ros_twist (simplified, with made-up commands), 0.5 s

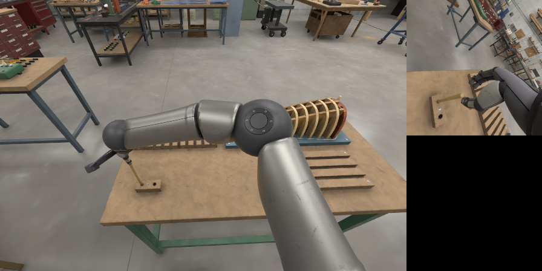R 463 237 209, 0 0 -100, 82 58 0, 31, tips 12 18 104, 20 61 105, 5 62 105, -8 34 55. Base. Camera 132 -5 651, 69 -2 -72, -3 -100 0

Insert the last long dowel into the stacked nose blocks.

twist: {linear: {x: -0.007, y: -0.006, z: -0.060}, angular: {x: 0.02, y: 0.00, z: 0.00}}
gripper: {position: 0.031}
thumb: {thumb_x: 0.000, thumb_y: 0.000, thumb_z: 0.000}
index: {index_x: 0.000, index_y: 0.000, index_z: 0.000}
middle: {middle_x: 0.000, middle_y: 0.000, middle_z: 0.000}
ring: {ring_x: 0.000, ring_y: 0.000, ring_z: 0.000}
cmd_vel: {linear: {x: 0.000, y: 0.000}, angular: {z: 0.000}}
